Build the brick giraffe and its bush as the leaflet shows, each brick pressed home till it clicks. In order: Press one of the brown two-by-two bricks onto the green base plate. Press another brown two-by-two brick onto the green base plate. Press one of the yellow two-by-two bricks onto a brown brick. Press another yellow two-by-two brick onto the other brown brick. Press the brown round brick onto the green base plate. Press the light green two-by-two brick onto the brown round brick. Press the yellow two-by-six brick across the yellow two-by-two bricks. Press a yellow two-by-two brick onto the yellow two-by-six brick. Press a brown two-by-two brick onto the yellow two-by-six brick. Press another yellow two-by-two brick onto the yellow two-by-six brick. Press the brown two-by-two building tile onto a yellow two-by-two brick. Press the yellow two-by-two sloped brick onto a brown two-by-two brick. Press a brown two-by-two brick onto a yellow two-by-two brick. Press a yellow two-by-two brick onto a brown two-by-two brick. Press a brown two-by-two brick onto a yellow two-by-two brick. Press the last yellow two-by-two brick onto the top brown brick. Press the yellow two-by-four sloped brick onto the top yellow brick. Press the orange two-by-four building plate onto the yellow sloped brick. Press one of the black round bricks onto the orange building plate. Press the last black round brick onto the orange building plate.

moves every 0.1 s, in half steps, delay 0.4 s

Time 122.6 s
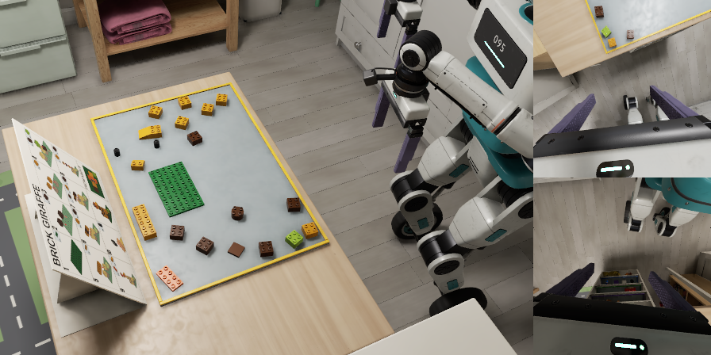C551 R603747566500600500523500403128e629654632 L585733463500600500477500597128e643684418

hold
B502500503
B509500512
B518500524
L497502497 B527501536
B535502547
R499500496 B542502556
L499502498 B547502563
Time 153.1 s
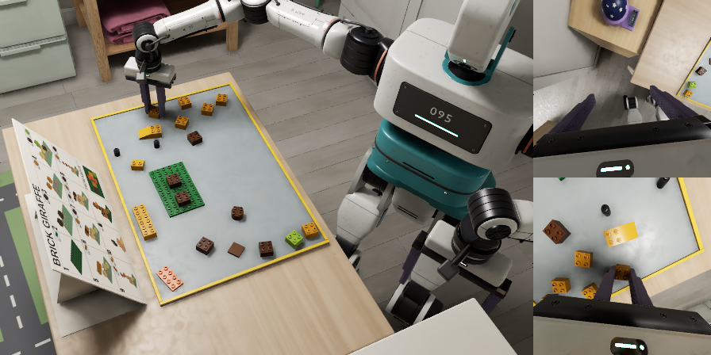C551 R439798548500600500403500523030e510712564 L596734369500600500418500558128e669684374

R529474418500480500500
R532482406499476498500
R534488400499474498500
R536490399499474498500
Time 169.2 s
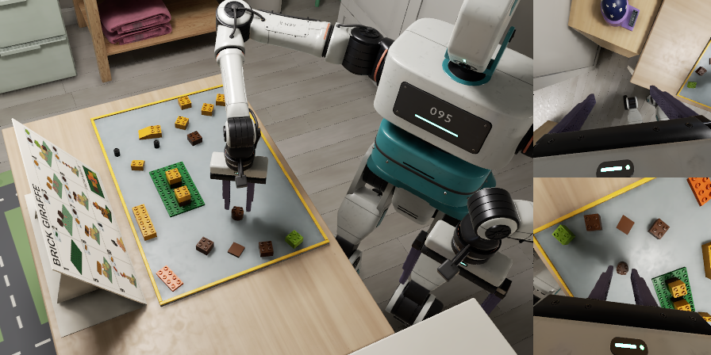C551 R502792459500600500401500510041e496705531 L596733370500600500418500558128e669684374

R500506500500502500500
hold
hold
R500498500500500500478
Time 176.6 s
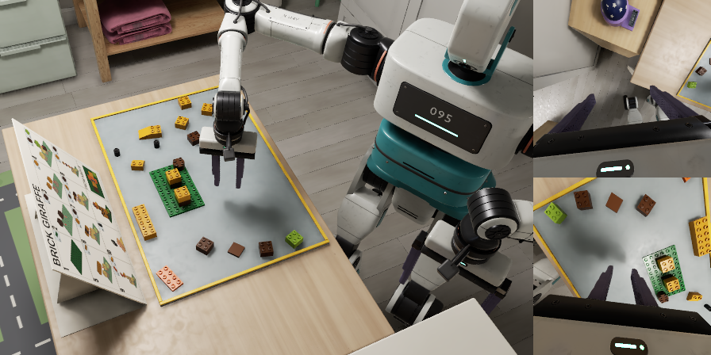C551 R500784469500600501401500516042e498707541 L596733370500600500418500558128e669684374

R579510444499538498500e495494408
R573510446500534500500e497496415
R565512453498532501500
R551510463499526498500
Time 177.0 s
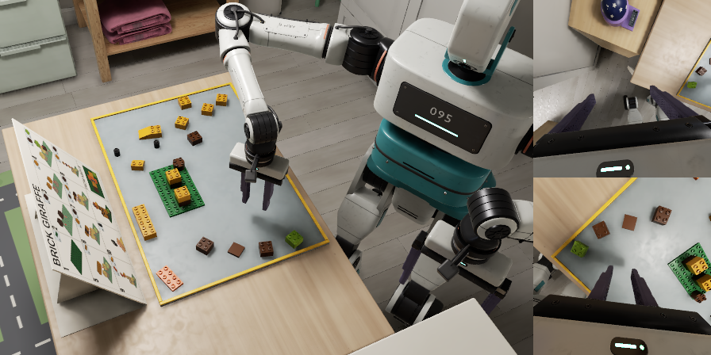C551 R516786458500600500409500540042e495707529 L596733369500600500418500558128e669684374

R539508471499518498500
R526506482497512499500
R514506491498508501500
R505504496
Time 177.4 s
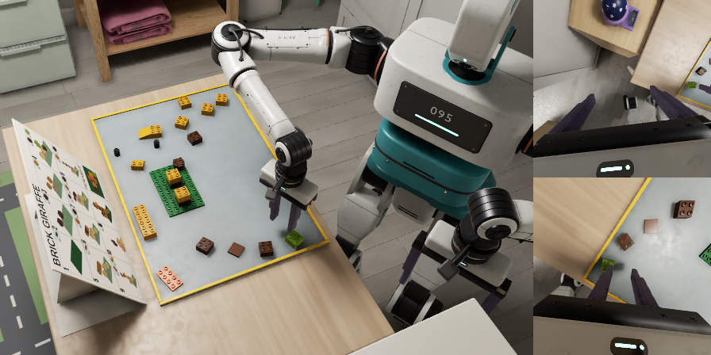C551 R532789446500600500422500563042e495706509 L596734369500600500418500558128e669684374

hold
hold
hold
hold
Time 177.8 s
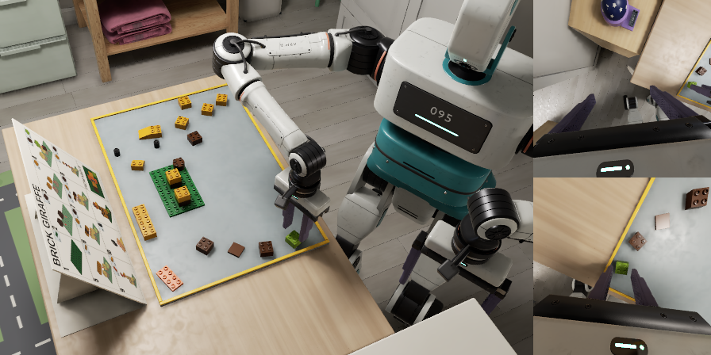C551 R538790442500600500430500571042e496707501 L596733370500600500418500558128e669684374

R497510499
R497520499
R497530499
R500532500
R500526500
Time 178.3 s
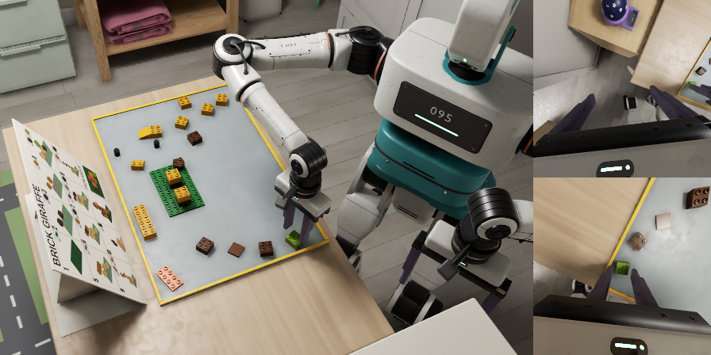C551 R538790441500600500430500571042e496707502 L596733370500600500418500558128e669684374

R500514500
R500506500
hold
hold
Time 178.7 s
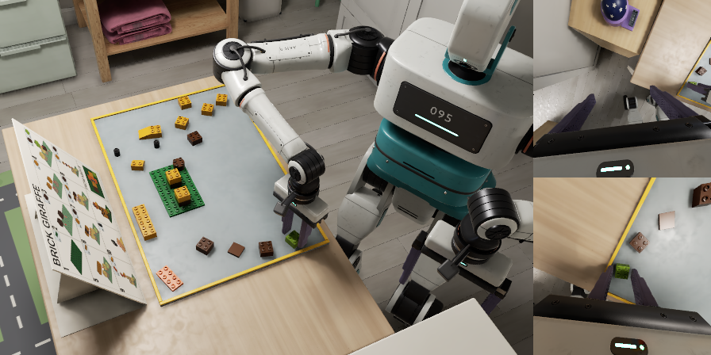C551 R538797441500600500430500571042e496711501 L596734369500600500418500558128e669684374

R500500500500500500478
hold
hold
hold
hold
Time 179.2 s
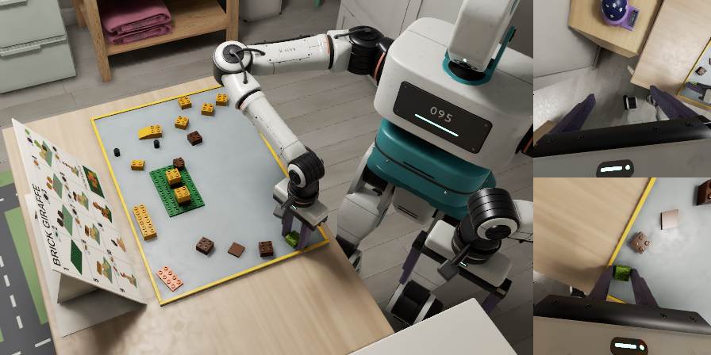C551 R538798441500600500430500571042e496711500 L596733369500600500418500558128e669684374

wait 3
R488490508500494500500
R476480518500488500500
R458478532500482500500
R442482543502474499500
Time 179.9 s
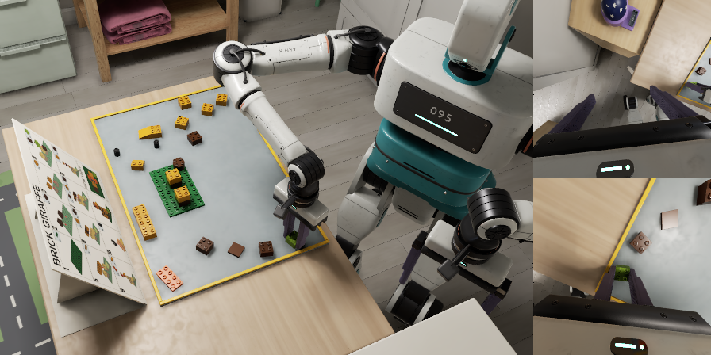C551 R538798441500600500430500571030e496711500 L596733369500600500418500558128e669684374

R430484551502466499500e496484583
R421486556500462500500
R418486559500462500500
R418486561502462499500
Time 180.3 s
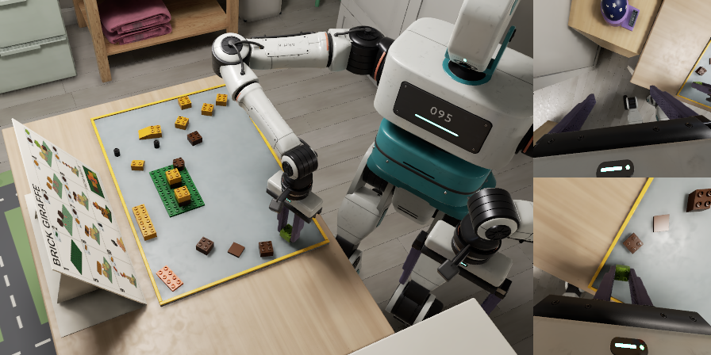C551 R533795445500600499424500565030e495709508 L596734369500600500418500558128e669684374

R418486559503460501500
R418488559501460502500
R418486559501460502500
R418486559501460502500
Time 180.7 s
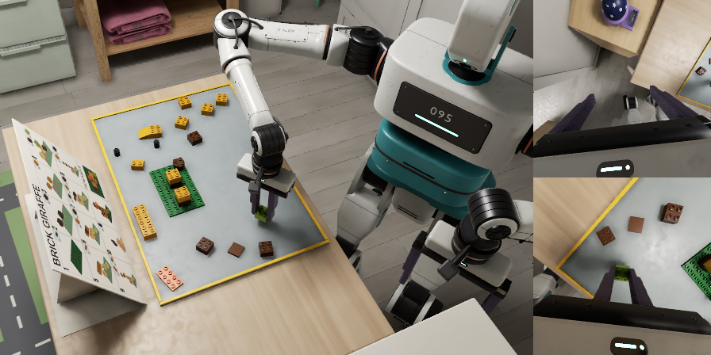C551 R516792457501600499409501542030e495707528 L596734370500600500418500558128e669684374

R418486559500462500500
R418486559500462500500
R420486558501460502500
R420488558503460501500
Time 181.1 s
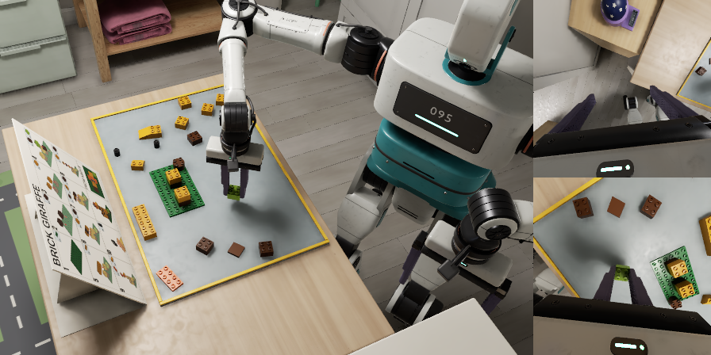C551 R495788472501600500400501509030e500709548 L596733370500600500418500558128e669684374

R425490555503464501500
R433494548501468502500
R447500537501474502500
R461506529501480502500
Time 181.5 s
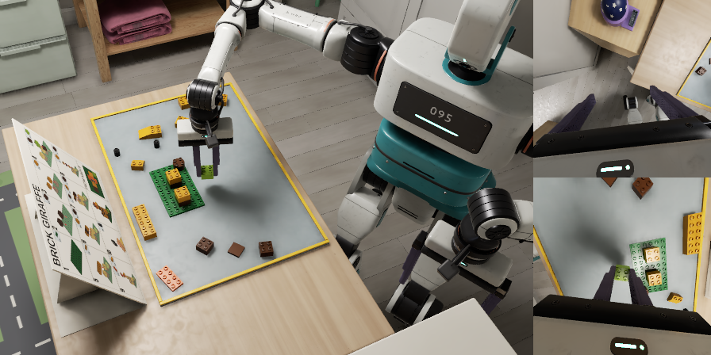C551 R480785484501600500401501484030e504709554 L596733370500600500418500558128e669684374

R478510515501488502500
R490510507
R497506503500498500500
hold
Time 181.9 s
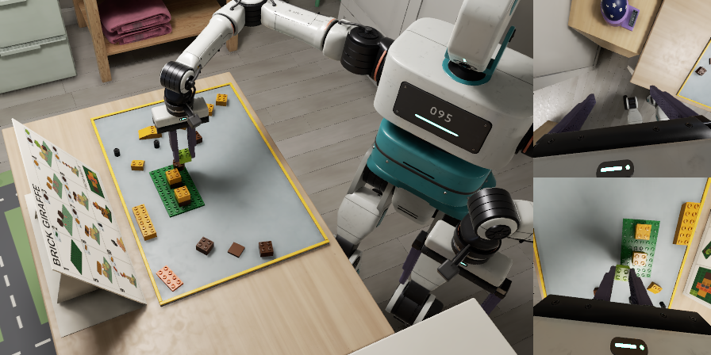C551 R465784494501600500408501461030e505709557 L596733370500600500418500558128e669684374

hold
hold
hold
hold
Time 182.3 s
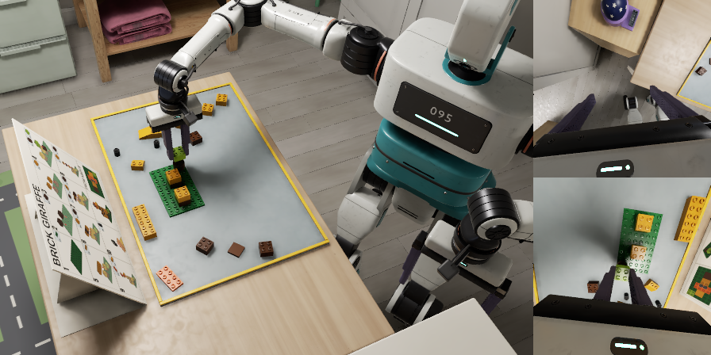C551 R462786497500600500411500455030e505710557 L596734369500600500418500558128e669684374

hold
R499512498
R499522498
R500522500
R500518500
R500518500
R502520499
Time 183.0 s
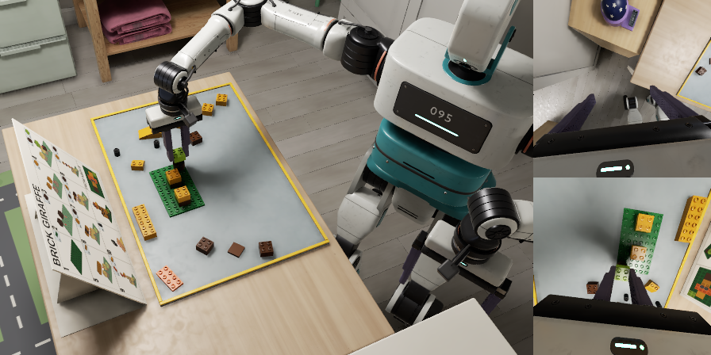C551 R461788496500600500411500455030e505710557 L596733370500600500418500558128e669684374

R500522500
R500528500
R500526500
hold
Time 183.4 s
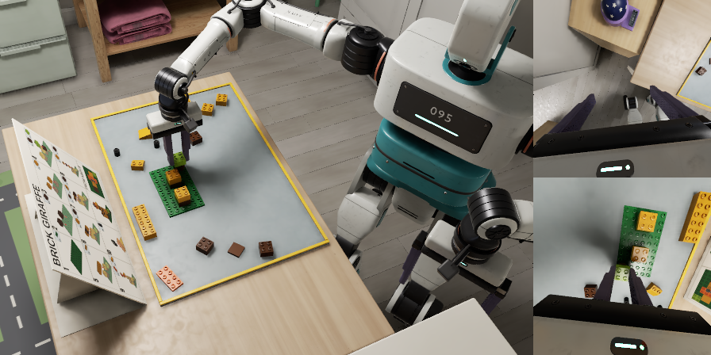C551 R461791496500600500411500455030e505710556 L596733370500600500418500558128e669684374

hold
hold
R500512500
R500502500499500498511
R500500500
